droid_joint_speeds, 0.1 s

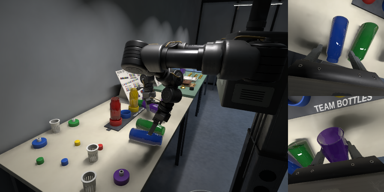R joints 89 17 -116 85 -68 10 -19, 517 -168 83, -15 -1 -99, -5 -100 2, 65. L joints 89 3 -120 126 -78 -36 37, 411 101 98, 37 1 -93, 3 -100 0, 84. Torso joints 801. Base. Camera 219 799 537, 32 -88 -34, -93 -35 4

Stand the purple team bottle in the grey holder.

[0.28, 0.80, -0.03, 1.15, 0.12, -1.26, 0.32, 0.56, 0.00, -0.01, 0.00, 0.00, -0.01, 0.01, 0.01, 0.23, 0.000, 0.000, 0.000, 0.00]
